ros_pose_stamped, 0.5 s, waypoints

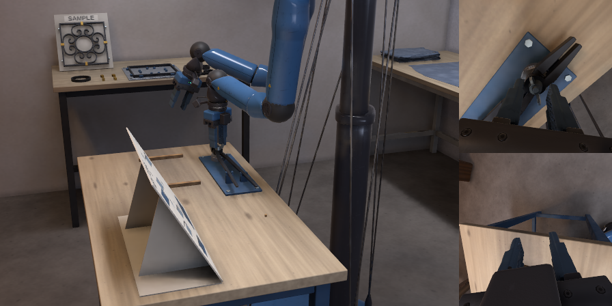R 534 -202 155, 41 1 -91, -73 -60 -33, 40. L 344 -32 71, 0 0 -100, -54 -84 0, 34. Base. Camera -63 1908 747, 17 -92 -34, -98 -18 0
right_pose: {position: {x: 0.5337, y: -0.2018, z: 0.1546}, orientation: {x: -0.876, y: 0.435, z: -0.185, w: 0.097}}
right_gripper: {position: 0.0399}
left_pose: {position: {x: 0.3441, y: -0.0315, z: 0.0711}, orientation: {x: -0.960, y: 0.280, z: -0.001, w: 0.002}}
left_gripper: {position: 0.0345}
base: {forward: 0.0000, left: 0.0000, turn_left: 0.000}

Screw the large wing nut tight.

right_pose: {position: {x: 0.5336, y: -0.2018, z: 0.1546}, orientation: {x: -0.876, y: 0.435, z: -0.185, w: 0.097}}
left_pose: {position: {x: 0.3457, y: -0.0331, z: 0.1372}, orientation: {x: -0.984, y: 0.153, z: -0.075, w: -0.048}}
left_gripper: {position: 0.0691}
